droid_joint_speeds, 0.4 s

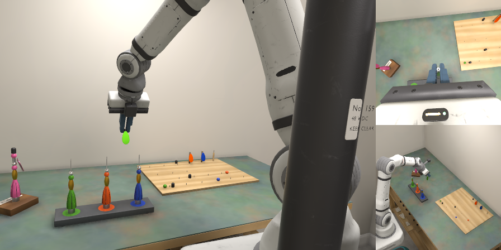R joints -29 16 112 -29 28 49, 575 232 232, 51 2 -86, 5 -100 1, 7. Torso joints 496. Base. Camera -245 342 376, 92 -36 -15, -35 -93 6

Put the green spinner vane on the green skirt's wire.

[-0.52, -0.01, -0.10, -0.16, 0.32, 0.56, 1.00, 0.000, 0.000, 0.000, 0.000]
